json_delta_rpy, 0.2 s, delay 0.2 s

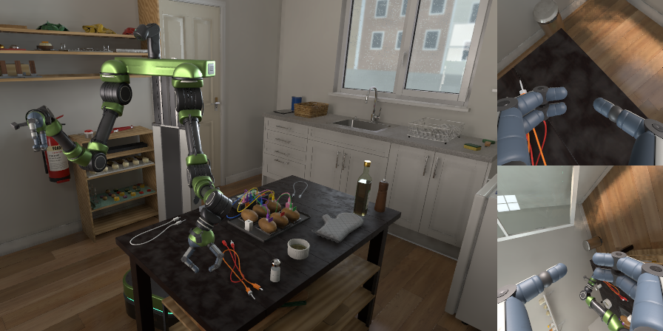R 672 -32 1223, 56 64 -52, -39 -36 -85, 34, tips 0 -26 129, 12 24 131, -12 25 131. L 611 615 845, 40 33 -85, 39 -91 -16, 34, tips 0 26 129, 12 -25 131, -12 -25 130. Base. Camera 1423 1115 1549, -87 -37 -32, -40 92 2

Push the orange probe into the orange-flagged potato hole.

{"left": {"position": {"x": -14.8, "y": 37.1, "z": -8.9}, "rotation": {"roll": 4.7, "pitch": -2.5, "yaw": 0.8}}}
